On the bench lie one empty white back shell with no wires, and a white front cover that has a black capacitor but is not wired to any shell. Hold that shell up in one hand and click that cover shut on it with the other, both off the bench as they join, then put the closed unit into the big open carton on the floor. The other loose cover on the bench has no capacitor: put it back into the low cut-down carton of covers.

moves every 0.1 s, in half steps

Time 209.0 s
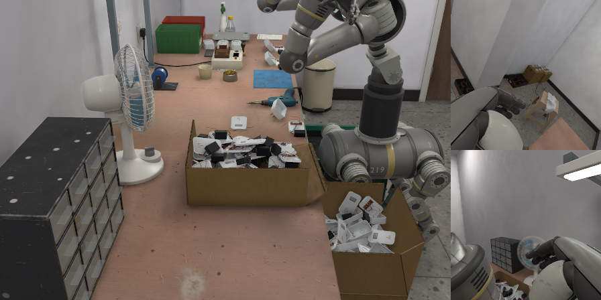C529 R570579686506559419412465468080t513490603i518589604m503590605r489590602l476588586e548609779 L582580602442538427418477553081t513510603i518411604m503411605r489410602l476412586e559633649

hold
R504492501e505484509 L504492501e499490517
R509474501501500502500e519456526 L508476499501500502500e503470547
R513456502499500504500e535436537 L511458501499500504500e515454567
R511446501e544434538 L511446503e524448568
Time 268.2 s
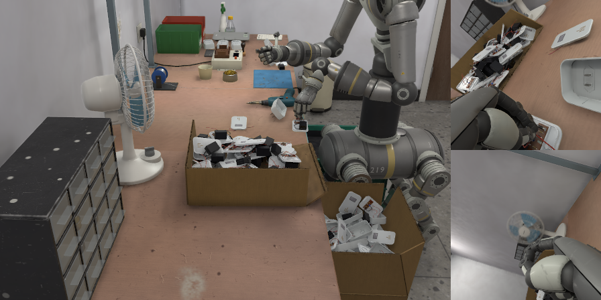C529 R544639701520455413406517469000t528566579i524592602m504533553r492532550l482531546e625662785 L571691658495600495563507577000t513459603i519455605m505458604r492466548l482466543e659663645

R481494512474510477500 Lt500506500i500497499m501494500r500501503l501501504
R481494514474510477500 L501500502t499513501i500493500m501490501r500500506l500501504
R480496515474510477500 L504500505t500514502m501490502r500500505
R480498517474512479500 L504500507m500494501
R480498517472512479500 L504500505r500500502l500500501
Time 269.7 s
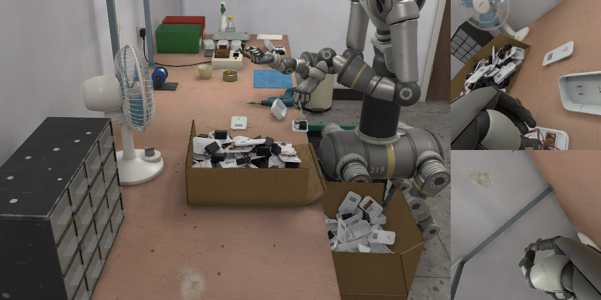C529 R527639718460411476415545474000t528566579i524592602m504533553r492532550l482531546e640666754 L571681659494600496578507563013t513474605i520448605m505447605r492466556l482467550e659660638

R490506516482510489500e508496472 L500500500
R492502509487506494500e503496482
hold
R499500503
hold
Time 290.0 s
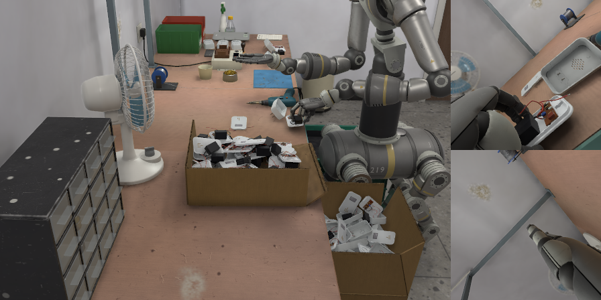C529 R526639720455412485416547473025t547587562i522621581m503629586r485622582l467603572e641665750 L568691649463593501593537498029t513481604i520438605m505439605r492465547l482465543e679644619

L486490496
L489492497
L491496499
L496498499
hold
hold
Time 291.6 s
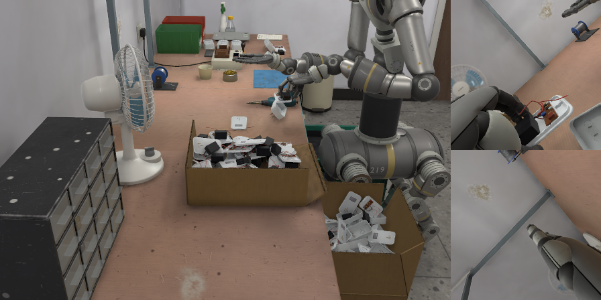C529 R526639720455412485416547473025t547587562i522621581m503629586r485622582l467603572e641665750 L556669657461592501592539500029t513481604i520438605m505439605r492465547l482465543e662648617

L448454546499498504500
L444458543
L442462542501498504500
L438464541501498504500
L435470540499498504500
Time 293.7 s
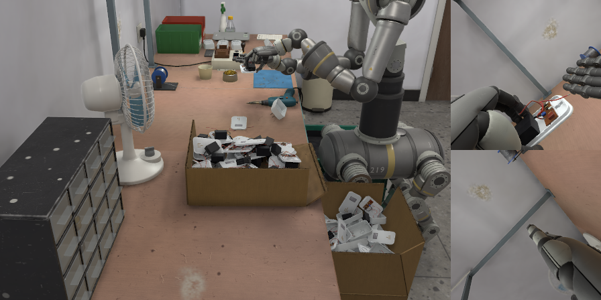C529 R526639720455412485416547473025t547587562i522621581m503629586r485622582l467603572e641665750 L527653688455590499590545503029t513481604i520438605m505439605r492465547l482465543e624660645

L501506516
L500508513
L499508511
L501510508t500493499m500505499r500499500
L500510506
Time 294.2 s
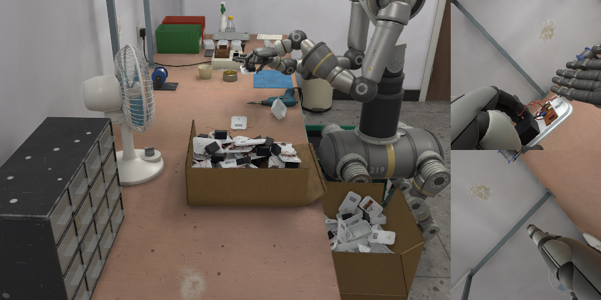C529 R526639720455412485416547473025t547587562i522621581m503629586r485622582l467603572e641665750 L527656692455590499589545503029t513481604i520438605m505439605r492465547l482465543e624660648

L499508504
L499506503
L501504502
hold
hold
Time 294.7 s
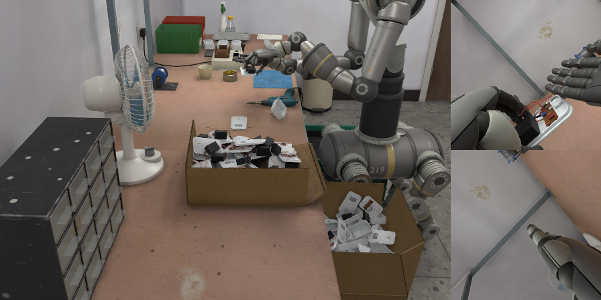C529 R526639720455412485416547473025t547587562i522621581m503629586r485622582l467603572e641665750 L527657692455589499589545503030t513481604i519439605m505439605r492464548l482465543e625661649

hold
L499500504
L499500509
L499502511
L501502510
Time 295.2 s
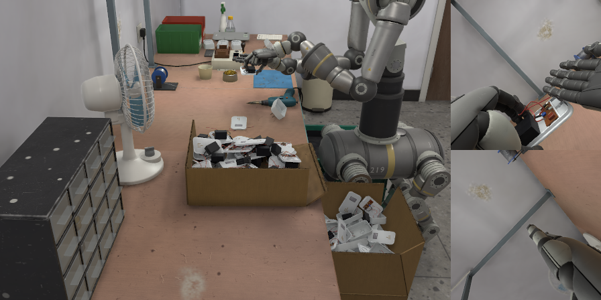C529 R526639720455412485416547473025t547587562i522621581m503629586r485622582l467603572e641665750 L527657694455590499589545503030t513481604i519439605m505439605r492464548l482465543e625661650

hold
hold
hold
L500500494
L500498487
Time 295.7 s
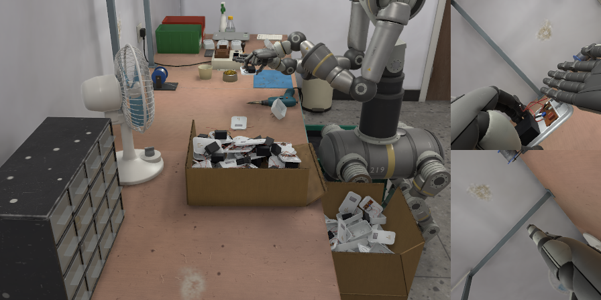C529 R526639720455412485416547473025t547587562i522621581m503629586r485622582l467603572e641665750 L527658694455589499589545503030t513481604i519439605m505439605r492464548l482465543e625661650

L501498477
L498496469500502500500
L494488468500506500500
L491478471500512500500e487480454
L486468477500518500500e479474448
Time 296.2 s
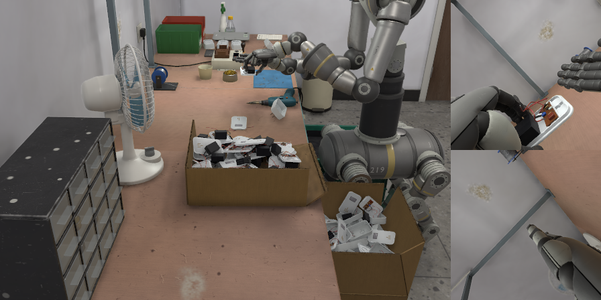C529 R526639720455412485416547473025t547587562i522621581m503629586r485622582l467603572e641665750 L526655687455590501590545498030t512481604i519439605m505439605r492464548l482465543e624658642

L486464481501518502500e475474455
L488472487500514500500
L491482492500510500500
L495490497500506500500
hold
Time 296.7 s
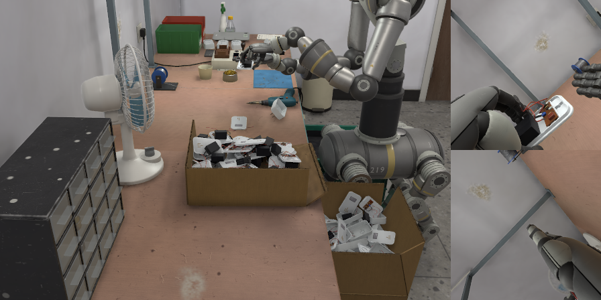C529 R526639720455412485416547473025t547587562i522621581m503629586r485622582l467603572e641665750 L523648684456589507588545488030t512481604i519439605m505439605r492464548l482465543e620653634

hold
hold
L501498502500504500500
L501494508500512500500
L500488515500520500500
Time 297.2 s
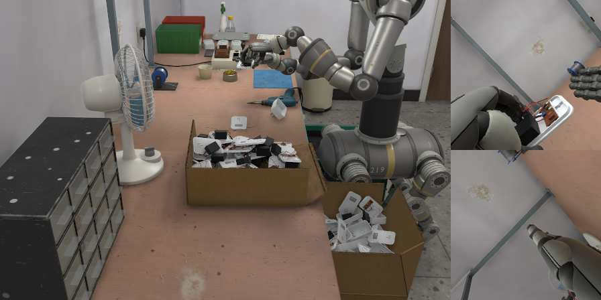C529 R526639720455412485416547473025t547587562i522621581m503629586r485622582l467603572e641665750 L523648685456589509588545482030t512481604i519439605m505439605r492464548l482465543e619653632

L500484521501526502500
L502482525501530502500
L500480527500534500500
L500480525500534500500
L500480525500534500500
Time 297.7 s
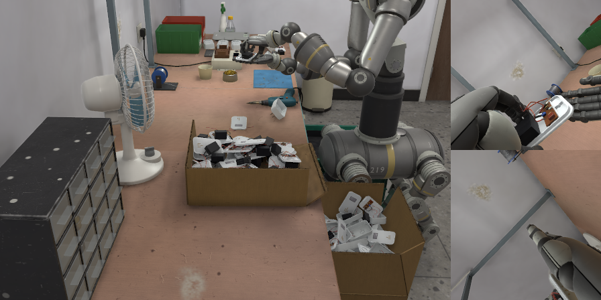C529 R526639720455412485416547473025t547587562i522621581m503629586r485622582l467603572e641665750 L523642693460589522578545457030t512481604i519439605m505439605r492464548l482465543e614645625

L502482527500534500500
L500486527500534500500
L500492527500534500500
L500494525500532500500
L500496525500532500500
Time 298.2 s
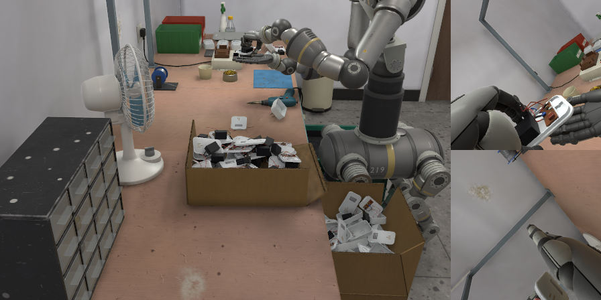C529 R526639720455412485416547473025t547587562i522621581m503629586r485622582l467603572e641665750 L524639700469589533560545434030t512481604i519439605m505439605r492464548l482465543e606637621

L500496527502534499500
L500496527502534499500
L500496527500534500500
L500496525500532500500
L499496523500528500500
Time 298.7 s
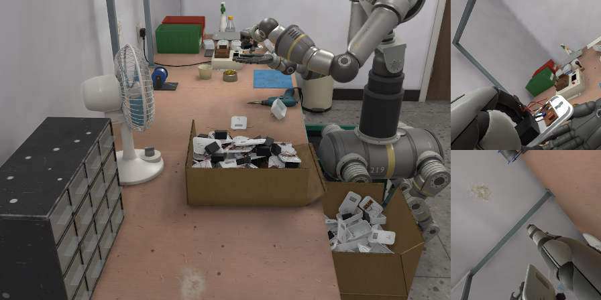C529 R526639720455412485416547473025t547587562i522621581m503629586r485622582l467603572e641665750 L524639708481589541537545419030t512481604i519439605m505439605r492464548l482465543e598632624

L500496519500522500500
L502496512500514500500
L502498506500508500500
hold
hold
